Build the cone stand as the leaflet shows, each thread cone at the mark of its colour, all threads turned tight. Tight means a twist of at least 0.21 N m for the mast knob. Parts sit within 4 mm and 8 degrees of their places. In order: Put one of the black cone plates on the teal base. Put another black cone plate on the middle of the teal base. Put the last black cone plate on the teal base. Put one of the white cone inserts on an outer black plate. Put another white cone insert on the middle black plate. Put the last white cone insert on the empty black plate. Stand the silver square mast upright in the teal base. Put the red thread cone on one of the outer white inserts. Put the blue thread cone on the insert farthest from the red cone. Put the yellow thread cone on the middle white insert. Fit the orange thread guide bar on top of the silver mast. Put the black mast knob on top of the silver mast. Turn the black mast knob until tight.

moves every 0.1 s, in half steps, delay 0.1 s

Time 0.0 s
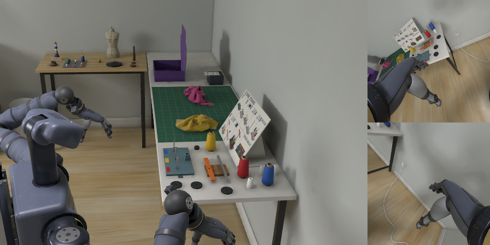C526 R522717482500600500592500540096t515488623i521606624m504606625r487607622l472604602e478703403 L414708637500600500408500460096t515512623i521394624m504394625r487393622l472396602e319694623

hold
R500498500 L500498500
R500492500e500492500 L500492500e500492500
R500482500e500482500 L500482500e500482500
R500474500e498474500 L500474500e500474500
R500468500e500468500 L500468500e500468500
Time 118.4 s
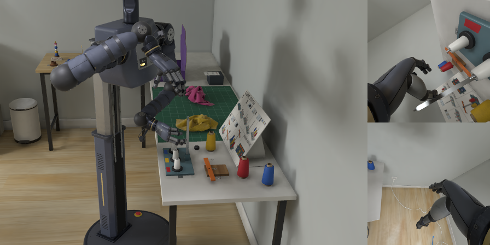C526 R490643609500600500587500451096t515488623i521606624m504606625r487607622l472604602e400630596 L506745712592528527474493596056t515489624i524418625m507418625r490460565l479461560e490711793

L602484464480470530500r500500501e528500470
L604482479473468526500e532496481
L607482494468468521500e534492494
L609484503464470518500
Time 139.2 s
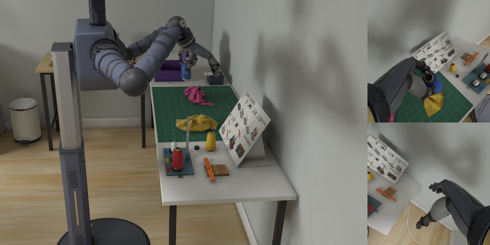C526 R517643650500600500599500516096t515488623i521606624m504606625r487607622l472604602e461629586 L511684814492594467403500523037t515479624i524427625m505427625r489458556l478458551e422679836

B475501424
R496498501 B475502424
B476502427
L498498500 B478501433
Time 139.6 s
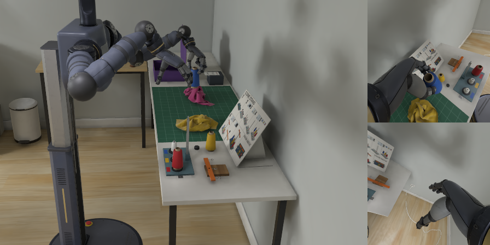C526 R489643624500600500600500493096t515488623i521606624m504606625r487607622l472604602e419630574 L521684784485594469410500544037t515479624i524427625m505427625r489458556l478458551e438679826

B480501442
R505500503 Lt503466489r500499500 B483501450
L503502505 B487501460
R503500503 B491500473
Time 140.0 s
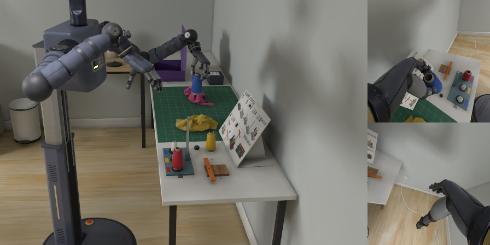C526 R464643609500600500597500476096t515488623i521606624m504606625r487607622l472604602e385630571 L523684761480594473419500559037t515480624i524427625m505427625r490457556l478458551e450679816

L501500502 B495500487
R505500503 L501500504500498500500
hold
R504500501
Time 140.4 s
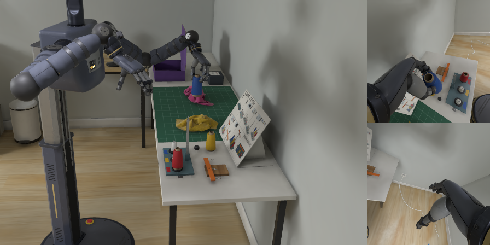C526 R459643606500600500596500473096t515488623i521606624m504606625r487607622l472604602e375630572 L523684757479594473421500561037t515480624i524427625m505427625r490457556l478458551e452679813

hold
hold
hold
hold
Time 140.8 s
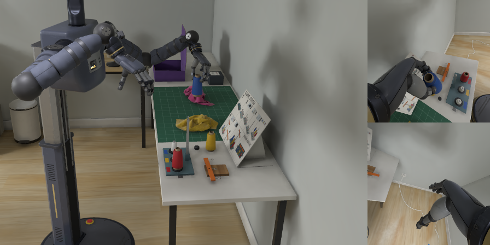C526 R459643606500600500596500473096t515488623i521606624m504606625r487607622l472604602e375630572 L523684757479594473421500561037t515480624i524427625m505427625r490457556l478458551e452679813

hold
hold
R500504500 L500504500
R498514500e500514500 L498512500e500514500
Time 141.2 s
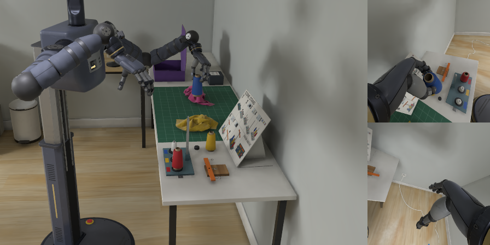C526 R460643606500600500596500473096t515488623i521606624m504606625r487607622l472604602e375630572 L523684757479594473421500561037t515480624i524427625m505427625r490457556l478458551e452679813

R498528500e502530500 L498528500e502530500
R500540500e500542500 L500542500e500542500
R502550500e496544499 L502550500e498544500
R502550500e496544501 L502548500e496544499
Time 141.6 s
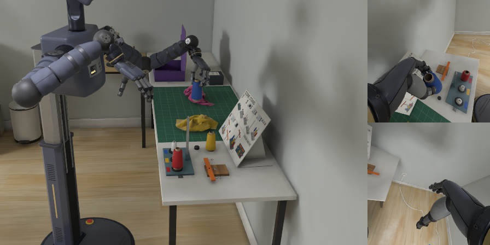C526 R459650606500600500596500473096t515488623i521606624m504606625r487607622l472604602e375635572 L523692757479594473421500561037t515480624i524427625m505427625r490457556l478458551e452685813

R500542500e498540500 L500542500e498540500
R498538500e500538500 L498536500e500538500
R498536500e500538500 L498536500e500538500
R498538500e500538500 L498536500e500538500
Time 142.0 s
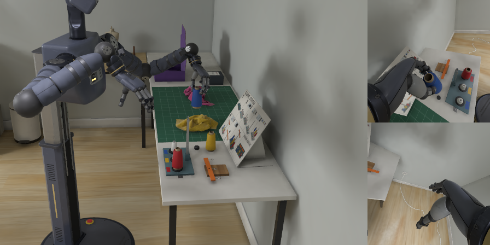C526 R459661606500600500596500473096t515488623i521606624m504606625r487607622l472604602e375647572 L523702757479594473421500561037t515480624i524427625m505427625r490457556l478458551e451697813

R500538500e500538500 L500536500e500538500
R500536500e500538500 L500536500e502538500
R500532502e504538499 L500532500e504538501
R500522502e508534500 L500522502e506530501
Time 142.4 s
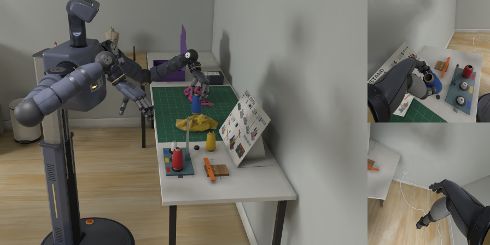C526 R459669606500600500596500473096t515488623i521606624m504606625r487607622l472604602e375653572 L523710757479594473421500561037t515480624i524427625m505427625r490457556l478458551e451703813

R500508500
L500500500
hold
hold
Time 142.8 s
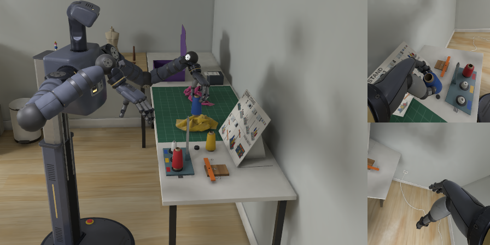C526 R460670606500600500596500473096t515488623i521606624m504606625r487607622l472604602e376657572 L523712757479594473421500561037t515480624i524427625m505427625r490457556l478458551e452707813

hold
L489510495500504500500
L473524491500510500500
L454542486500514500500
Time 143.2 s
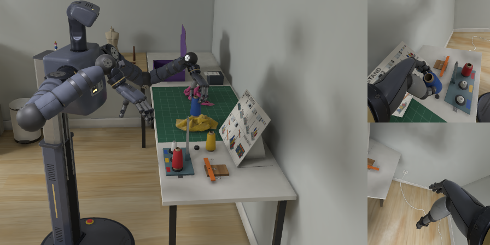C526 R460671606500600500596500473096t515488623i521606624m504606625r487607622l472604602e376657572 L521713757478594474422500563037t515480624i524427625m505427625r490457556l478458551e451707813

L437558480500516500500
L428568475500518500500
L426570475500520500500
L428568475500520500500
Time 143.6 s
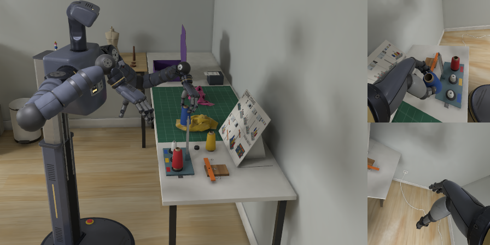C526 R459670606500600500596500473096t515488623i521606624m504606625r487607622l472604602e376657572 L507727752475594477431500573037t515480624i524427625m505427625r490457556l478458551e441713815

L435564479500518502500
L456554485500514502500
L477540492500510500500
L490520498
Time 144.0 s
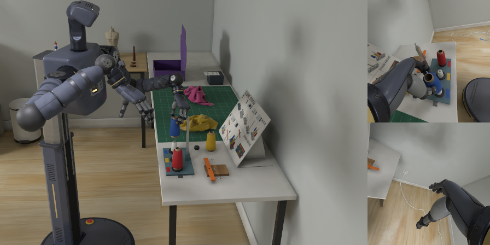C526 R459670606500600500596500473096t515488623i521606624m504606625r487607622l472604602e376657572 L495740748472594480441500580037t515480624i524427625m505427625r490457556l478458551e431718816

L498506500500502500500
L500500500
hold
hold
L500504500502500500500
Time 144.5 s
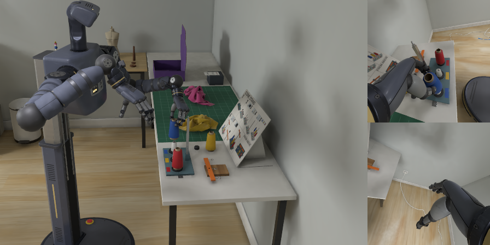C526 R459671606500600500596500473096t515488623i521606624m504606625r487607622l472604602e376657572 L494741748472594480442500581037t515480624i524427625m505427625r490457556l478458551e429719816

L502510500504500499500
L502516500
L500518500
L500524500
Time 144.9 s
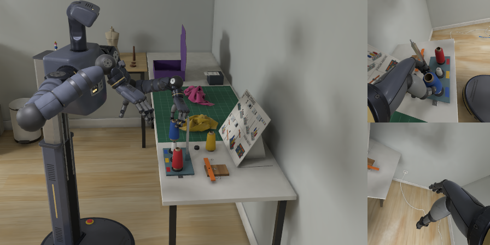C526 R459671606500600500596500473096t515488623i521606624m504606625r487607622l472604602e376657572 L495744748472594482442498581037t515480624i524427625m505427625r490457556l478458551e429719815

L500528500
L500536500e488514489
L500544502
L500544500
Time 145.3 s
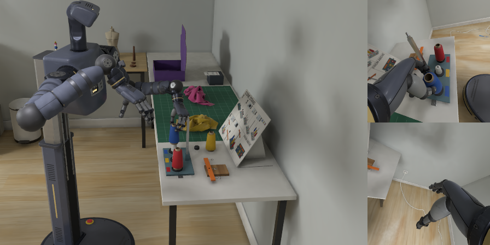C526 R459671606500600500596500473096t515488623i521606624m504606625r487607622l472604602e376657572 L495750748472594482442498581037t515480624i524427625m505427625r490457556l478458551e428721814

L500538500
L500528500t502466489i498520495m501517495
L500518500
hold
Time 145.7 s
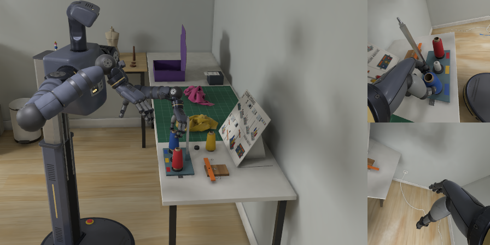C526 R459671606500600500596500473096t515488623i521606624m504606625r487607622l472604602e376657572 L495759748472594482442498581037t514480624i524428625m506427625r490457556l478458551e425723812

L498502500
Lt505466488
hold
Lt504473493i497515496m499513496
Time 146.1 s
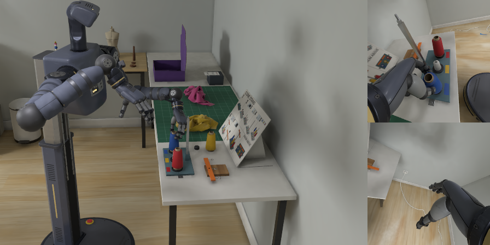C526 R459671606500600500596500473096t515488623i521606624m504606625r487607622l472604602e376657572 L495760748473594482442499581037t513480624i524428625m507427625r490457556l478458551e425723812

Lt501491499i499505499m500505499
L500498500t500501500i500499500m500499500
L500496500t500502500i501498500m500498500
L500494500t500502500i500497500m500497500
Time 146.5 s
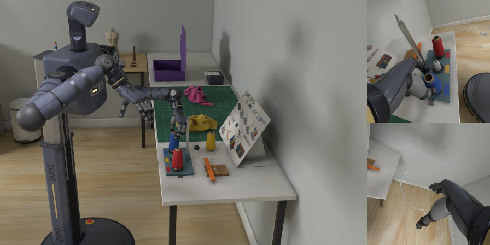C526 R459671606500600500596500473096t515488623i521606624m504606625r487607622l472604602e376657572 L495760748472594482442498581040t513482624i524427626m507426626r490457556l478458551e425723812

L503482503t500503500i500496500m500496500
L505468503t501508500i500492500m500492500r500502503l501502504
L513452505503498497500t502506500i500493500m500495500r500501503l500501503
L529444509508494494500i499496500m499497500r500502506l501502506
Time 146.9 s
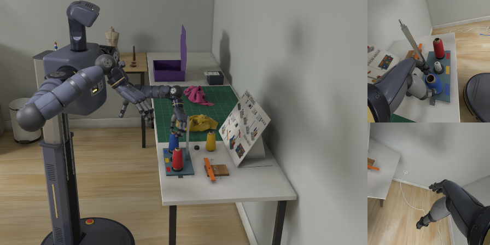C526 R459671606500600500596500473096t515488623i521606624m504606625r487607622l472604602e376657572 L495756748472594482442498581050t513486624i524422626m507420626r490457557l478459552e426722813

L557458512517490482500t501500500r500501504l500501503
L583480515526484472500l500500503
L595494516528482470500r500500502l500500502
L599500517526484472500r500500502e544500472
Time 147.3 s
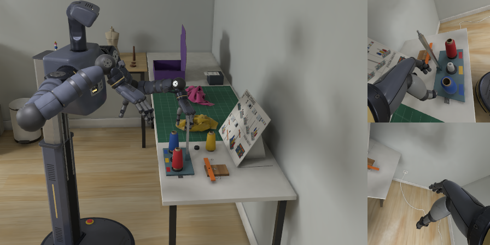C526 R459671606500600500596500473096t515488623i521606624m504606625r487607622l472604602e376657572 L507747752486599493435497576056t515489624i524418626m506417626r490459562l478461557e434719813

L599500517525484473500r500500502e546502466
L596500519525484473500r500500502l501500501
L593506516526486472500l501500501
L581512513523486473500
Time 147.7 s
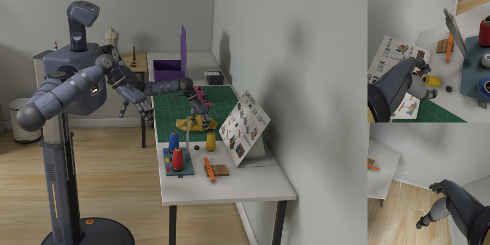C526 R459671606500600500596500473096t515488623i521606624m504606625r487607622l472604602e376657572 L530747756506599512426497567056t515489624i523418626m506417626r490459565l478461559e445718807

L554522508518488480500
L526530505512492486500
L508522502508498492500
L500508500503500497500
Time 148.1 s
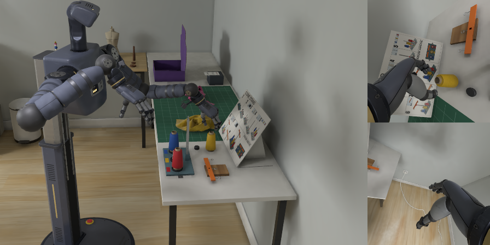C526 R460671606500600500596500473096t515488623i521606624m504606625r487607622l472604602e376657572 L543752759519594527420500560056t515489624i523418626m506417626r490459565l479461559e448720801

hold
hold
L502514500
L502528500
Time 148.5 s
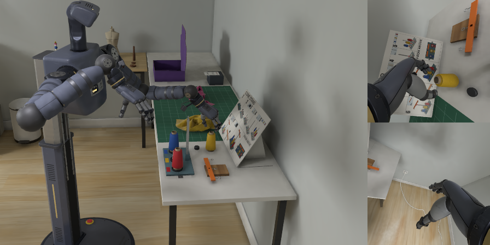C526 R459671606500600500596500473096t515488623i521606624m504606625r487607622l472604602e376657572 L543752759520594528420500560056t515489624i523418626m506417626r490459565l479461559e448720801

L501542502
L500548502
L500542502
L500530500
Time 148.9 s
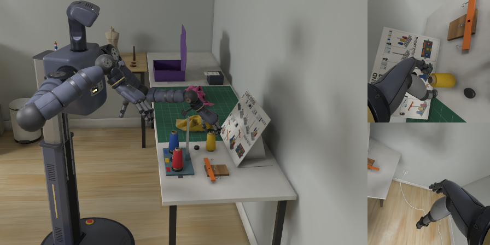C526 R459671606500600500596500473096t515488623i521606624m504606625r487607622l472604602e376657572 L544760759520594527420500560056t515489624i523418626m506417626r490459565l479461559e446722800

L500516500
hold
hold
hold
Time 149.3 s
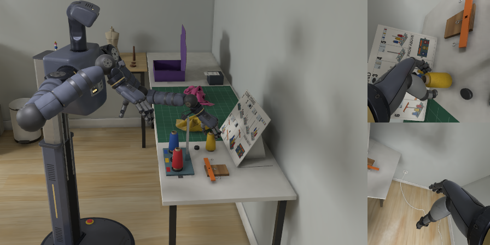C526 R459671606500600500596500473096t515488623i521606624m504606625r487607622l472604602e376657572 L544764759520594527420500560056t515489624i523418626m506417626r490459565l479461559e446723799

Lt500495500i500505500m500505500
hold
Lt500495500i500505500m500506500
Lt500496500i500505500m500506500
Lt500496500i500505500m500506500
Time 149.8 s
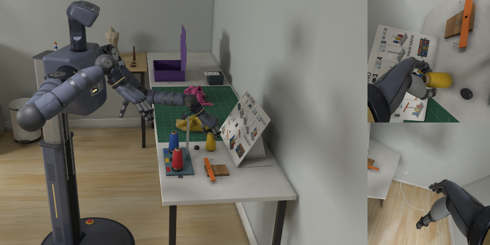C526 R459671606500600500596500473096t515488623i521606624m504606625r487607622l472604602e376657572 L544764759520594527420500560045t515484624i523423626m506424626r490459565l479461559e446723799

Lt500496500i500506500m500506500
Lt500495499i500503499m500503499
L500500500t501481496i499509498m500508497r500500498l500500498
Lt503468491i499514496m500514494r500500497
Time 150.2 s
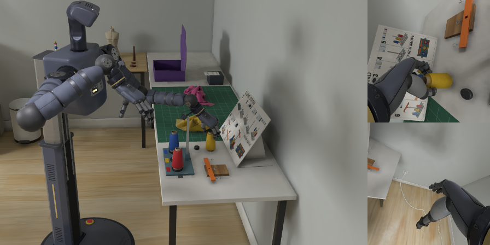C526 R459671606500600500596500473096t515488623i521606624m504606625r487607622l472604602e376657572 L544764759520594527420500560040t515482624i524426625m506428626r490459565l479461559e446723799

Lt503465489i498517496m500516494l501500497
Lt504465489i498519496m499518494r500500497
Lr500500497l501499498
Li498519495l501499498
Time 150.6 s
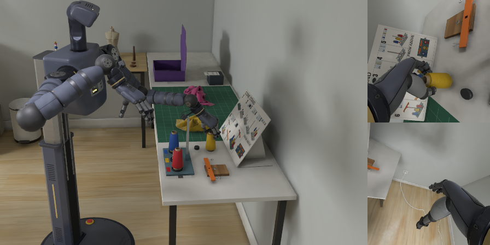C526 R459671606500600500596500473096t515488623i521606624m504606625r487607622l472604602e376657572 L544764759520594527420500560037t515480624i524427625m506429625r490459562l479461556e446723799

Lt504465488r500499497l500500498
Lm500516494l500500498
L500492500
L500476500r500499498l500499498
L500452500
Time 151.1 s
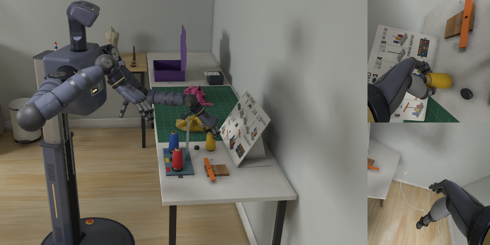C526 R459671606500600500596500473096t515488623i521606624m504606625r487607622l472604602e376657572 L544764759520594527420500560037t515480624i524427625m506429625r490459558l479460553e446723799

L500430500
L500412500r500499498l500499499
L500402500
L500396500
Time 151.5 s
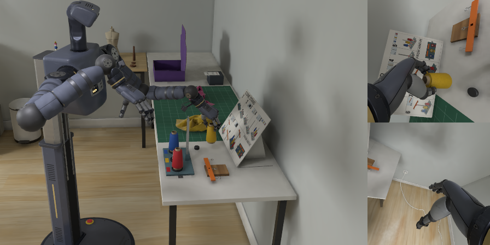C526 R459671606500600500596500473096t515488623i521606624m504606625r487607622l472604602e376657572 L544750759521594527420500560037t515480624i524427626m506429625r490458557l478459552e449720801

L498394500
L495394497500504500500
L491396494498510500500
L483398487498520500500
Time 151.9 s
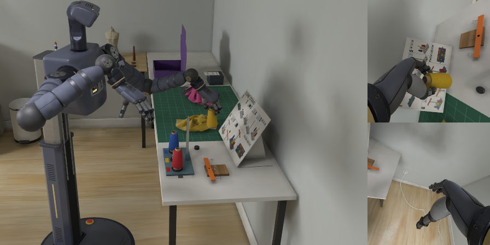C526 R460671606500600500596500473096t515488623i521606624m504606625r487607622l472604602e376657572 L543726759521594527421500561037t515480624i524427626m506429625r490457556l478458551e456713803

L471402482496530499500
L457418475496538499500e515478508
L444442467498546500500
L432466458503550503500
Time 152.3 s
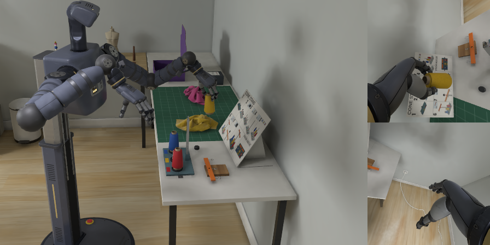C526 R460671606500600500596500473096t515488623i521606624m504606625r487607622l472604602e376657572 L537706755527594520435502576037t515480624i524427626m506429625r490457556l478458551e461706805

L420492449511546507500
L415514445516540508500
L415530445522532510500
L417538446523528508500
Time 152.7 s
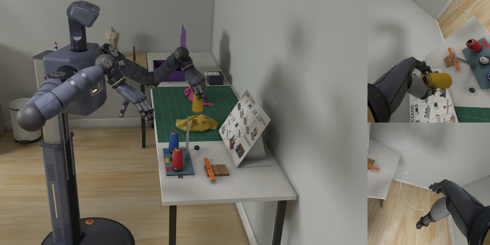C526 R459671606500600500596500473096t515488623i521606624m504606625r487607622l472604602e376657572 L521703744530594517465494594037t515480624i524427625m506429625r490457556l478458551e461705806

L419542446521526507500
L424546450511524507500e496506499
L434546452493526502500e475512516
L449558464480526499500
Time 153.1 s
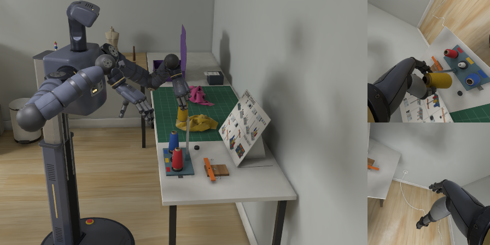C526 R460671606500600500596500473096t515488623i521606624m504606625r487607622l472604602e376657572 L503712732530592525485479597037t515480624i524427626m506429625r490457556l478458551e462706803

L471576478471522499500
L490588491474516497500
R500500500 L499590498482512497500
L500578498492510500500
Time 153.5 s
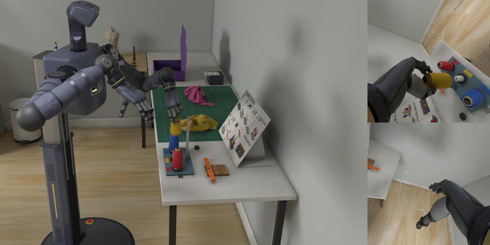C526 R459671606500600500596500473096t515488623i521606624m504606625r487607622l472604602e375657572 L496728726534594503502496600037t515480624i524427626m506429625r490457556l478458551e448713811

L500558498498508500500
L500534500498504500500
L498514501
hold
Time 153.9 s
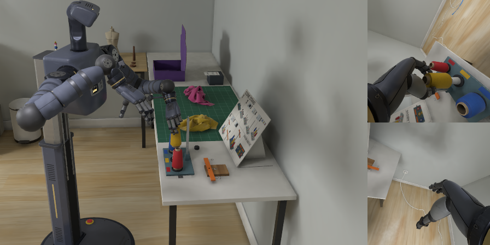C526 R460671606500600500596500473096t515488623i521606624m504606625r487607622l472604602e375657572 L496741725534594497508500600037t515480624i524427626m506429625r490457556l478458551e441716813

hold
hold
L502500499503500503500
L505502497505500505500
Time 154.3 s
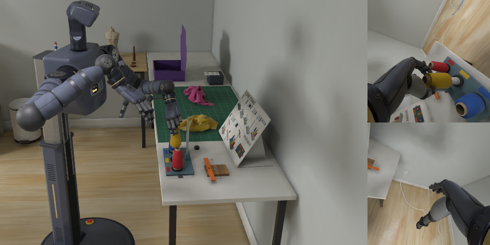C526 R459671606500600500596500473096t515488623i521606624m504606625r487607622l472604602e375657572 L496742726534594497508500600037t515480624i524427626m506429625r490457556l478458551e440716813

L505506497503500505500
L502512499503500503500
L500518500
L500522502
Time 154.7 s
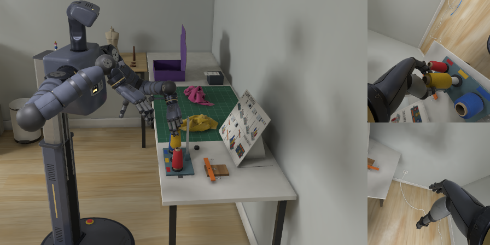C526 R460671606500600500596500473096t515488623i521606624m504606625r487607622l472604602e375657572 L496743725531595500508497600037t515480624i524427626m506429625r490457556l478458551e442716811

L500534502
L500546500e481516493
L500550500
L498548500
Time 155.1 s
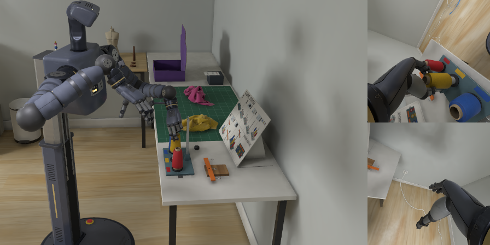C526 R459671606500600500596500473096t515488623i521606624m504606625r487607622l472604602e375657572 L496751725531595500508497600037t515480624i524427626m506429625r490457556l478458551e440718810

L500536500
L500522500
hold
L498502500
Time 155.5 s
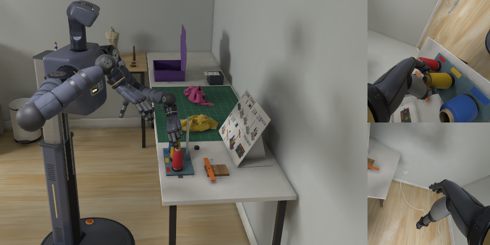C526 R459671606500600500596500473096t515488623i521606624m504606625r487607622l472604602e375657572 L496759725531595500508497600037t515480624i524427626m506429625r490457556l478458551e437720810

hold
hold
L500498500t503473492i498515496m500512496
Lt501491499i499505499m500504499
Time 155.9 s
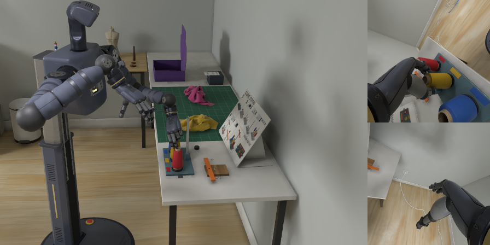C526 R459671606500600500596500473096t515488623i521606624m504606625r487607622l472604602e375657572 L496760725531595500508497600037t515480624i524427625m506429625r490457556l478458551e437720810

L500496500t500501500i500499500m500499500
L500492500t500502500i500498500m500498500
L498480500t500502500i500497500m500497500
L496466501t500503500i500496500m500496500
